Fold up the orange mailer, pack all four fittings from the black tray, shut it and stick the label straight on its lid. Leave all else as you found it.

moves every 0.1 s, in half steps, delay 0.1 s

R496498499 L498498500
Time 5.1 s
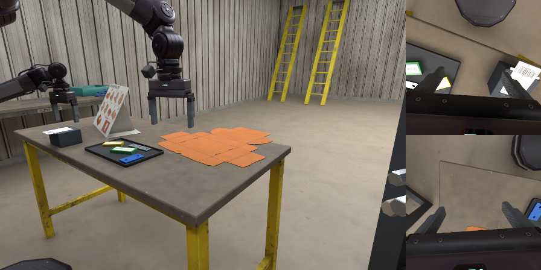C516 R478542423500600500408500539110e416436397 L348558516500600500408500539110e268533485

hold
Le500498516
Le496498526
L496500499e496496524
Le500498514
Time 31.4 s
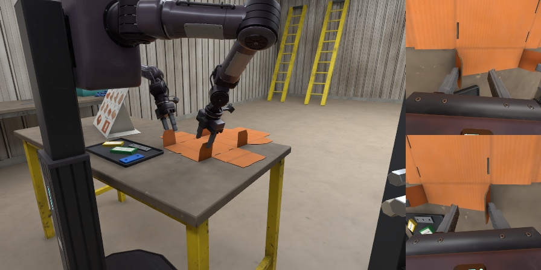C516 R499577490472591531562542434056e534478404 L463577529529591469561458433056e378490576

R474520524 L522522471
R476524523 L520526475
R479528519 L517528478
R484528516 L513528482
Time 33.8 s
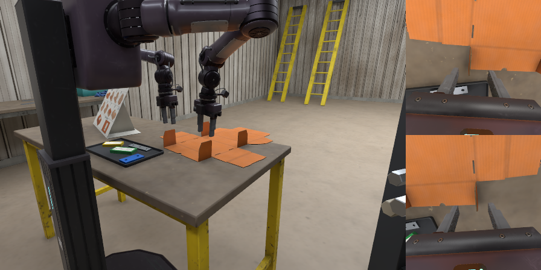C516 R502567486493599509567511427056e536470418 L459567532507599493568490427056e396480578

hold
hold
L498500498
R496500499
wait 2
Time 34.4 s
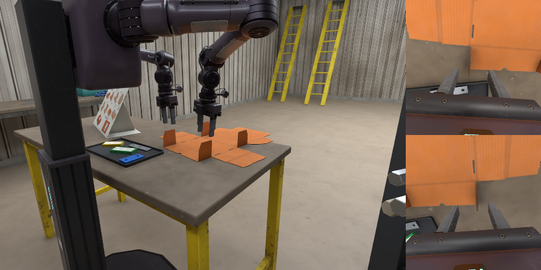C516 R502567486493599509567511427056e536470418 L459567532507600493568490427056e396480578

hold
R500500512498512500540 L498500500500490500538e504492501
R500500526496526499540e500498540 L498500500500476502500e508484501
R500500542494542497540 L498500500500462502500
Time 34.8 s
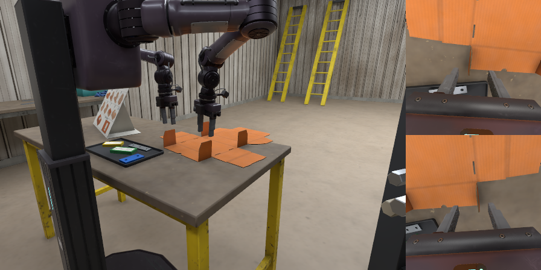C516 R502567488493599508562511423056e536470420 L459567532507600493572490431056e397480578

R500500555494554497540 L498500500500450502500e506498499
R499502561494560499530 L498500500499444504500e514486498
R501502563492564497500 L498500500499442504500
R499504561492564497500 L498500500501440504500e514494498
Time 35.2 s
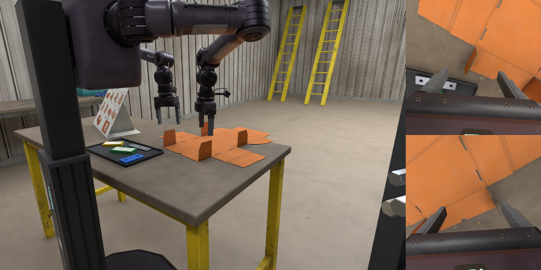C516 R503568501497600505526506404107e535471433 L459567533507600495592492463094e398477578

R497506564494564499500 L498500498501440504500e521486497
R488516569499564508500 L498500498499440506500e519488497
R478528578504560515500 L498500498499440506500e517496496
R468542580511554522500 L496502497501440504500e519486497
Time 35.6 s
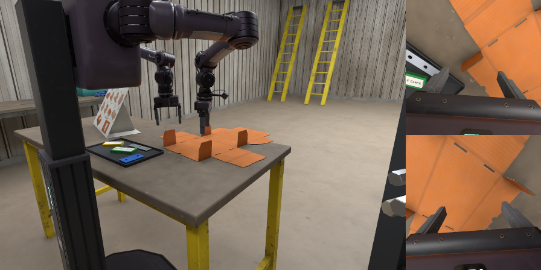C516 R501571516496600503478502403107e530475448 L459568533504600498600496508094e402475577

R462548579516550527500 L496500497501440504500
R462550579518548529500 L499498496499440504500e515492496
R462550577518544529500 L499504496499442504500e519484495
R467548570518540527500 L498520500499454504500
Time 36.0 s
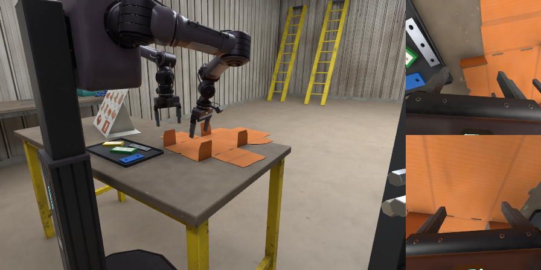C516 R493582534479596517442502418107e526488454 L459568532502600500586499551094e405473576

R473544559517534521500 L500538500499466504500
R483542534510520512500 L500554500500482502500
R494534513505508505500 L502560500e513528494
R498530500 L500558500
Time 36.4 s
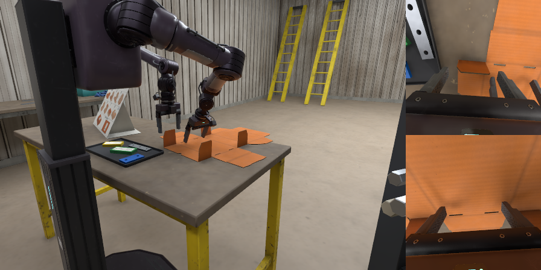C516 R488591545472591530427500432107e521499455 L459578533500600499573501568094e408476575

R500526498 L500548498
R499526494 L506526503
L510504512
L512490514
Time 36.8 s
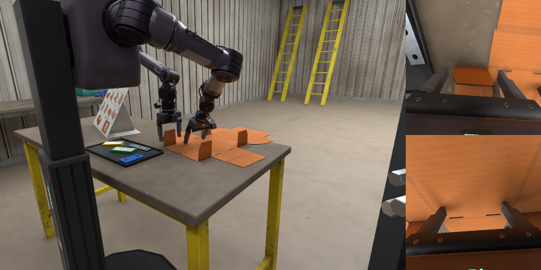C516 R488593545471590532426500432107e520501456 L460586533500600500574500568094e410481574

L511480510
L512474512
L518468517
L523468522
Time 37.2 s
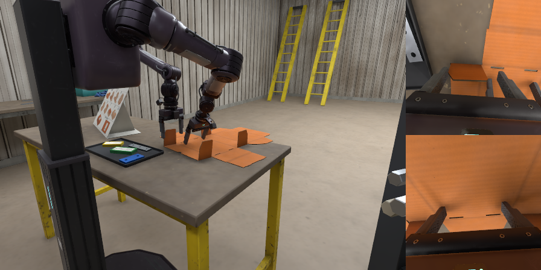C516 R488593545471590532426500432107e520501455 L462581535500600499574501568095e410479574

L528470526
L535472534502498498500
L539478536
L541484538
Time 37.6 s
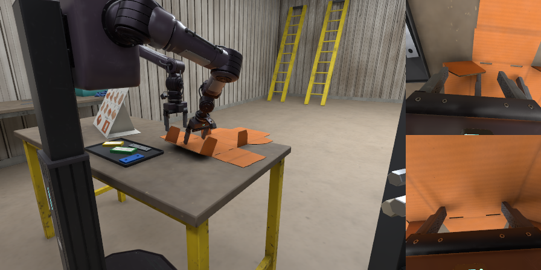C516 R488593545471590532426500432107e520501456 L467575540499600499573502568096e411476574

L541492538e515486494
L541500538
L541506538
L537514536
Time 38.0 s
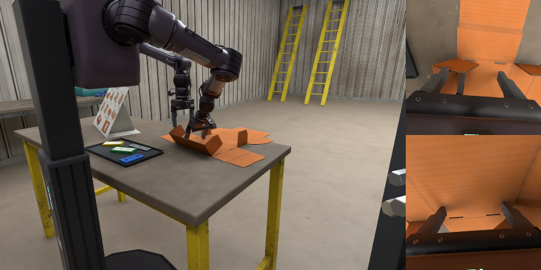C516 R488593545471590532426500432107e520501456 L476573548499600499573502568095e414473573

L534518531
L526518526
L521516521
L512510514
